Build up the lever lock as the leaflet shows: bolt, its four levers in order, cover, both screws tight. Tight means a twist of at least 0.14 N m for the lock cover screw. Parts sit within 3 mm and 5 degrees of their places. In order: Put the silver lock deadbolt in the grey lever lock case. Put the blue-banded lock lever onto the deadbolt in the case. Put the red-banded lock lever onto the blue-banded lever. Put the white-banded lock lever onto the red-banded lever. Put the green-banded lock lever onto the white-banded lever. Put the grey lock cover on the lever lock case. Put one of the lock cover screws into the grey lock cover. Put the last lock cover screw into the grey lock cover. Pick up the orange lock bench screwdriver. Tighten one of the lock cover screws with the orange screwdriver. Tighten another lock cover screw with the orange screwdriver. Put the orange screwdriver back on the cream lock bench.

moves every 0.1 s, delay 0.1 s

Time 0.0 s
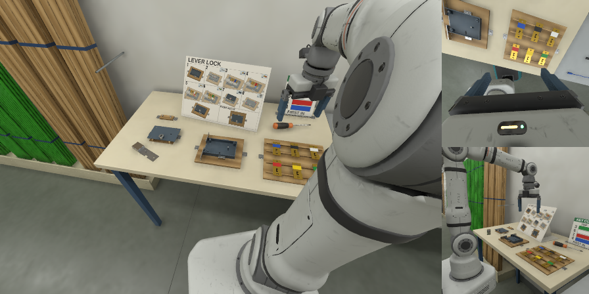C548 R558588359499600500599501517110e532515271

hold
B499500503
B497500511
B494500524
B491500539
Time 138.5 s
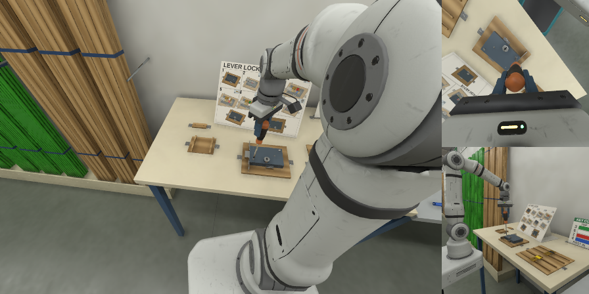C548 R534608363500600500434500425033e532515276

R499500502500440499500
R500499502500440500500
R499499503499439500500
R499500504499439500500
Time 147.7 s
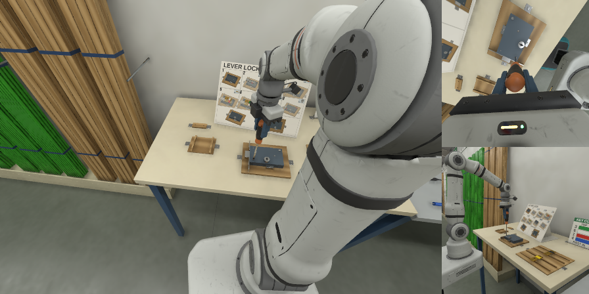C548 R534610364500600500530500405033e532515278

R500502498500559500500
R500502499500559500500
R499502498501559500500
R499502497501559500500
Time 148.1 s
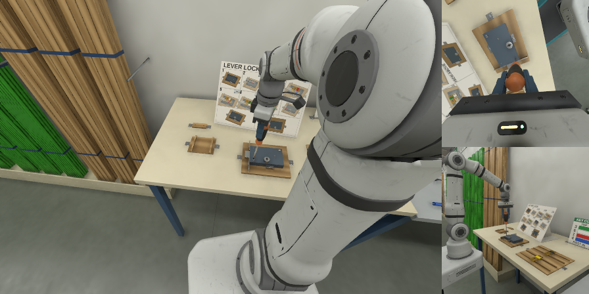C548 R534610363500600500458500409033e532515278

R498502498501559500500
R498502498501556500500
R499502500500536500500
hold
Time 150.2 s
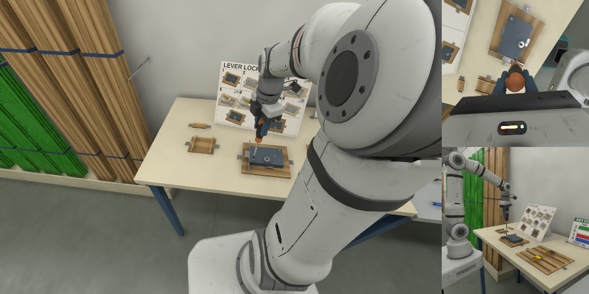C548 R534608364500600500547500412033e532515278

R496500501499439499500
R496500501499439499500
R498500501499439500500
R498499498500439500500
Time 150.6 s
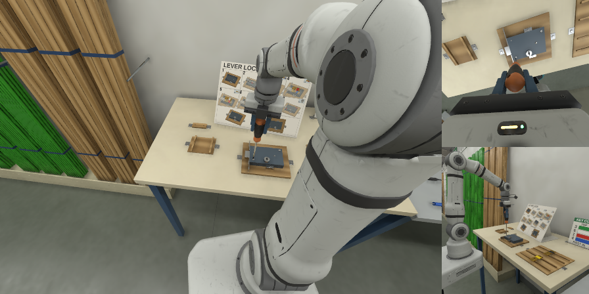C548 R532608365500600500598500480033e532515278

R499499498500440500500
R497499497500440499500
R498500499499439499500
R498500498499439499500
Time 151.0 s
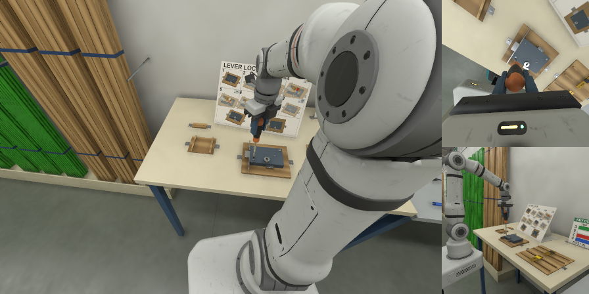C548 R532608364500600500585500553033e532515278

R500500496500439500500
R501500496500439500500
R502500497500443500500
R500502498500464499500
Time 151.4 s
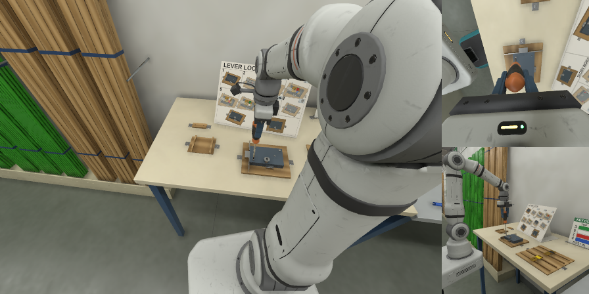C548 R531608363500600500502500600033e532515277

R500504500500488500500
R499504501500509500500
R499504502500523500500
R499502502500538500500
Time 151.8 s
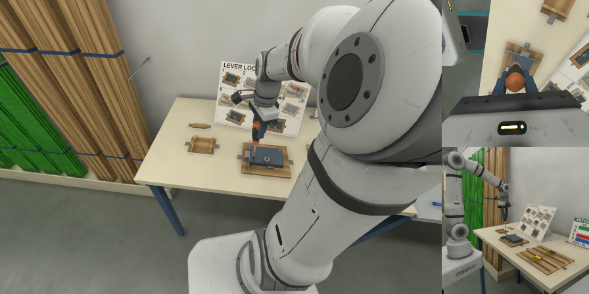C548 R532610363500600500476500597033e532515277

R501502501501551501500
R501502503500558501500
R501502503500559501500
R500502503500559500500
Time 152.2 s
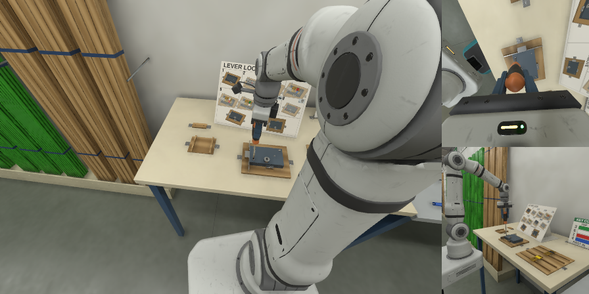C548 R532610364500600501540500591033e532515278

R501502501501559500500
R502502501501559501500
R503502502500559501500
R503502502500559501500
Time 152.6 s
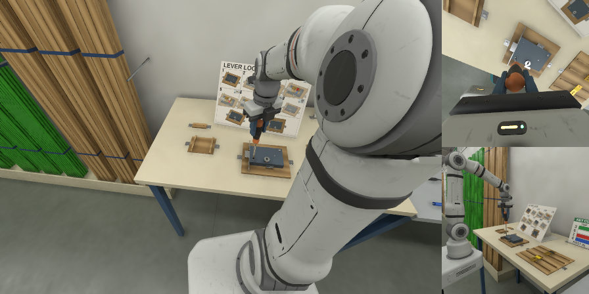C548 R532610365500600501595499531033e532515279

R503502501500559501500
R503502499501560501500
R502502499501560500500
R501502498501559500500
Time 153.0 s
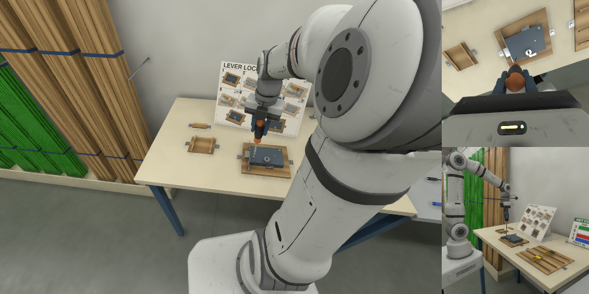C548 R533610365500600500586500450033e532515279

R503502498501559501500
R502502498501559501500
R502502497501559501500
R500502497501559500500
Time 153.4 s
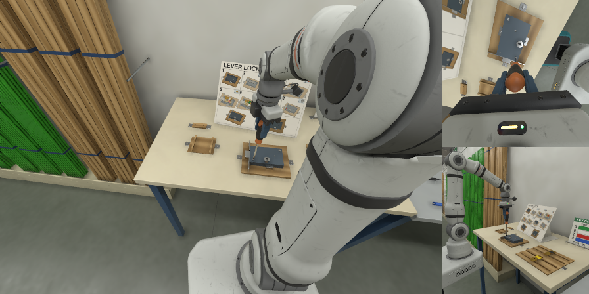C548 R534610364500600500520500402033e532515279

R499502497501559500500
R499502499500559500500
R500502499500559501500
R499502498501560501500
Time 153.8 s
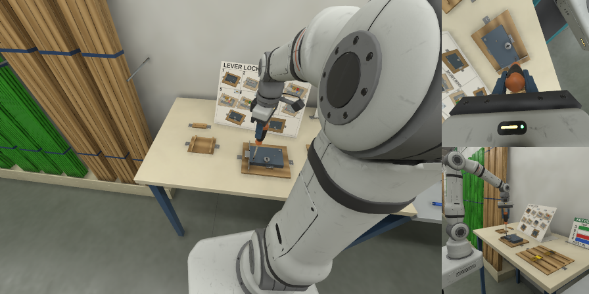C548 R534610363500600500440500420033e532515278

R498502498501556500500
R497502499501536499500
hold
R501502501500503500500
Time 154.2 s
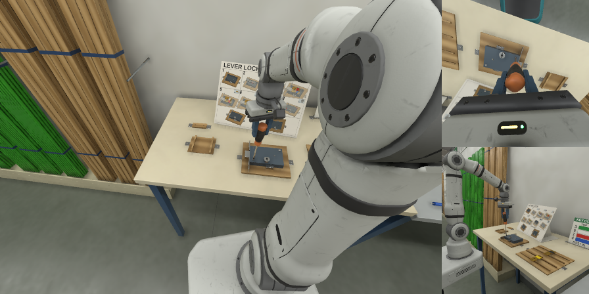C548 R533610362500600500402500479033e532515277

R501502501
hold
R500501500
R500498500
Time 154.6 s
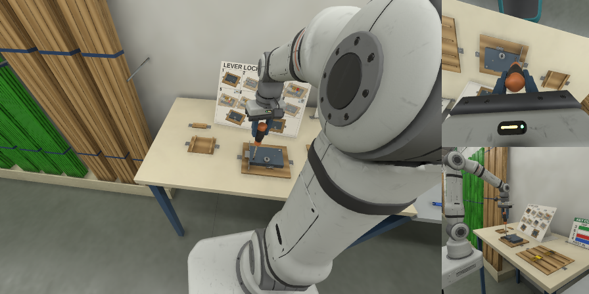C548 R533610362500600500402500481033e532515277

R501495499501496500500
R502494501500476500500
R503495502500454500500
R501499502500442499500
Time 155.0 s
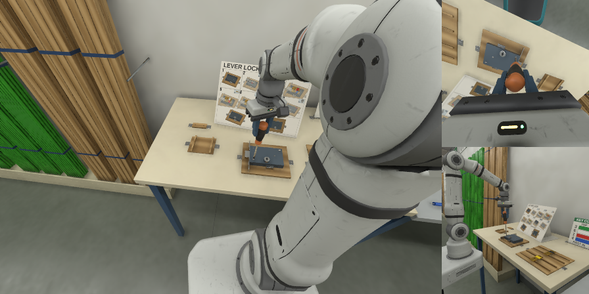C548 R534608363500600500409500459033e532515276

R500500502500440499500
R501499501500439500500
R501500504499439500500
R499500504499439499500
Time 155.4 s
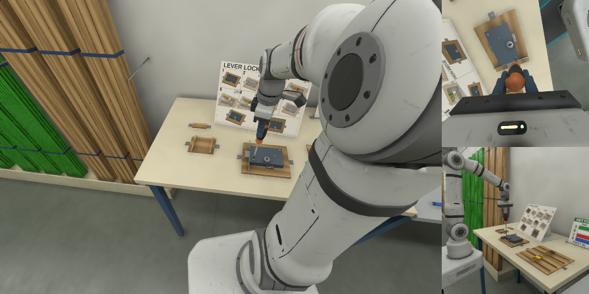C548 R534608363500600501472500404033e532515277

R498500503499439499500
R499500503499439500500
R499500502499440500500
R499500501500440500500
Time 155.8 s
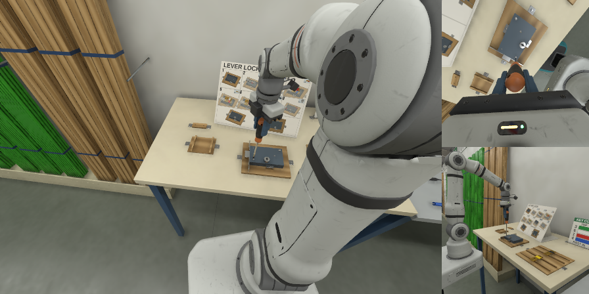C548 R534609365500600500556500417033e532515278

R498499500500439500500
R496499499500439499500
R496500499500439499500
R496500500499439499500
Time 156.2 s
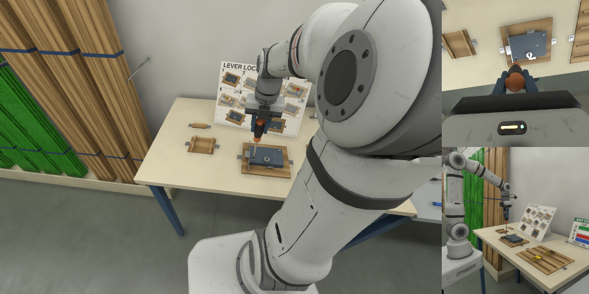C548 R532608365500600500600500491033e532515278

R499500499499439500500
R499500499499440500500
R499499497500440500500
R498499497500439499500
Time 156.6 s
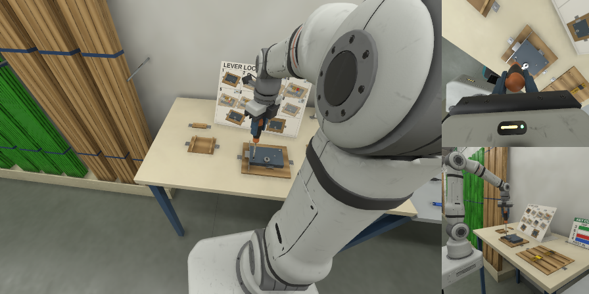C548 R532609364500600500571500570033e532515278

R499500496500439499500
R500500496500439499500
R502500497500443500500
R501501498500464500500
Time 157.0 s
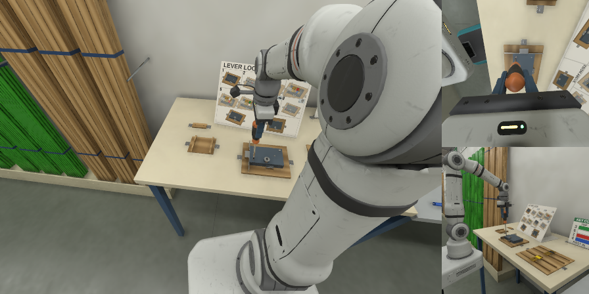C548 R531609363500600501491500600033e532515277

R500504500500488500500
R499505501500508500500
R499504501500523500500
R499502502500539500500
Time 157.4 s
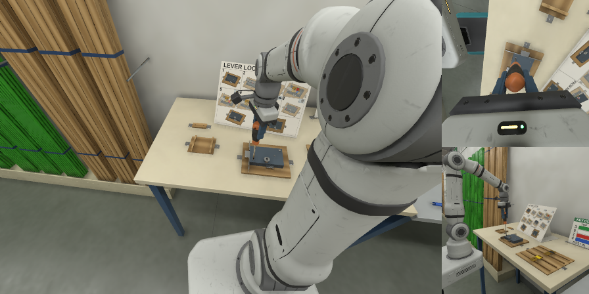C548 R532610363500600501480499598033e532515277

R500502503500551501500
R501502503500557501500
R501502503500558501500
R500502503500558500500
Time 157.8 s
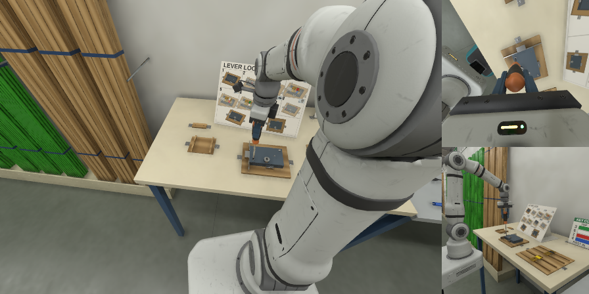C548 R532610364500600500549500587033e532515278

R501502503500558500500
R502502501501558501500
R503502501501559501500
R503502500501559501500
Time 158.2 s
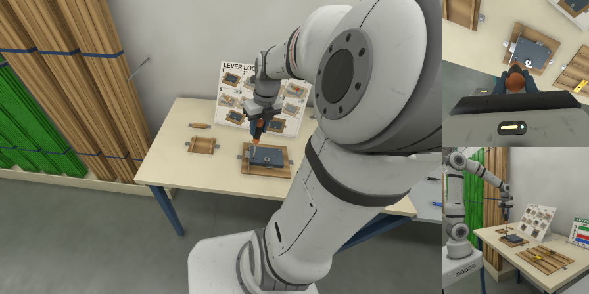C548 R532610365500600500597500522033e532515279

R503502501500558501500
R503502499501558501500
R503502499501559501500
R501502499501559500500
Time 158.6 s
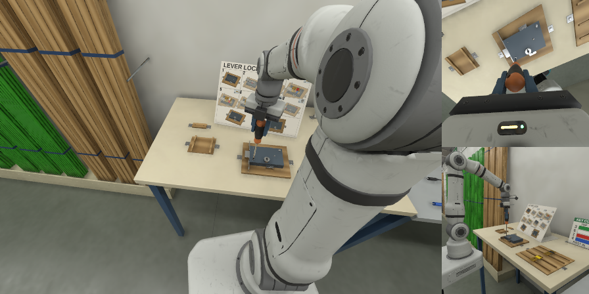C548 R533610365500600500582500443033e532515279

R501502500500558500500
R502502498501558501500
R502502498501559501500
R502502497501559501500
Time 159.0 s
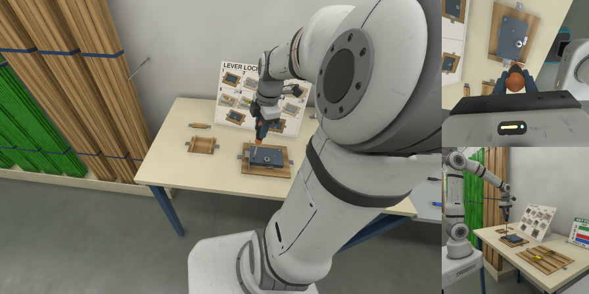C548 R534610364500600500513500401033e532515279

R499502497501558500500
R499502497501558500500
R499502498501557500500
R500502499500551501500
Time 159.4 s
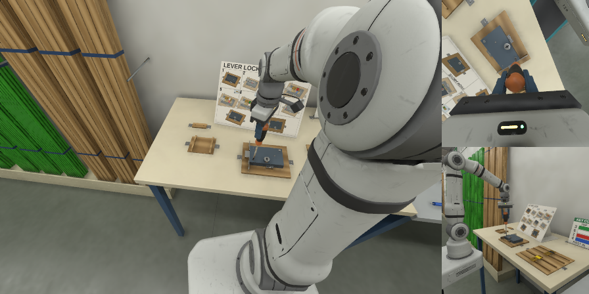C548 R534610363500600500444500417033e532515278

R499502500500542500500
R499502498501532500500
R500502499501524500500
R500502500500515500500
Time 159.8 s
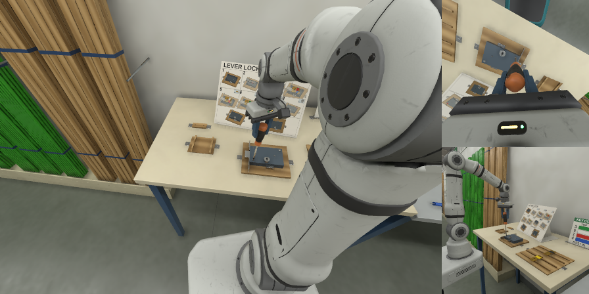C548 R534610362500600500406500466033e532515277

hold
R500502501
hold
R501502499501501500508
R501502499501500500500
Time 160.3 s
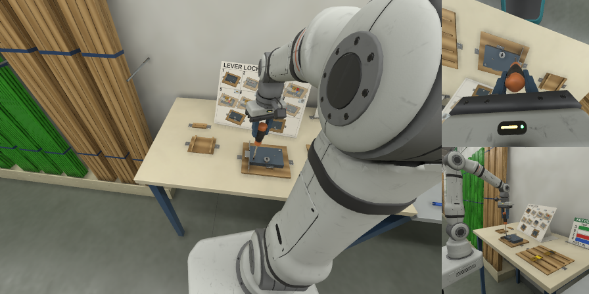C548 R533610362500600500404500474033e532515277

R499501501500498499500
R499500500500497499500
R501499500500497500500
R501494500500498500500
